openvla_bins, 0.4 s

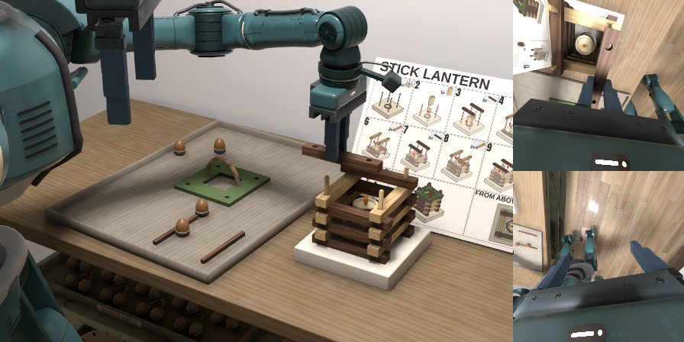R -120 -81 833, 1 90 44, -8 44 -90, 110. L 131 -34 1411, 0 89 45, -54 37 -75, 19. Base. Camera 799, -1 -90 -44

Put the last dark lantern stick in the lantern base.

128 128 128 128 128 128 255 133 152 110 128 128 128 0 128 128 128
